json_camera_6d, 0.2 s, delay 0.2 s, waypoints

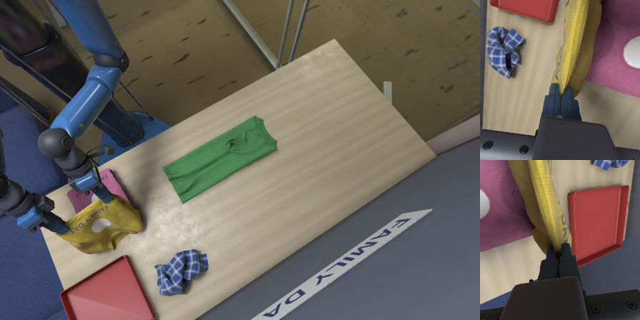R -525 201 785, 32 63 71, 52 50 -69, 6. L -406 113 811, 21 69 69, -53 -51 68, 5. Base. Camera 993, 0 -29 -96
{"right": {"position": [-0.525, 0.201, 0.785], "rotation": [0.788, -0.593, 0.166, 0.524, 0.503, -0.688], "gripper": 0.006}, "left": {"position": [-0.406, 0.113, 0.811], "rotation": [-0.823, 0.507, -0.257, -0.526, -0.510, 0.680], "gripper": 0.005}, "base": [0.000, 0.000, 0.000]}

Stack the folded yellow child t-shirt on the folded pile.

{"right": {"position": [-0.542, 0.186, 0.818], "rotation": [0.803, -0.577, 0.147, 0.506, 0.531, -0.679], "gripper": 0.006}, "left": {"position": [-0.423, 0.098, 0.843], "rotation": [-0.836, 0.494, -0.238, -0.509, -0.536, 0.674], "gripper": 0.000}, "base": [0.000, 0.000, 0.000]}
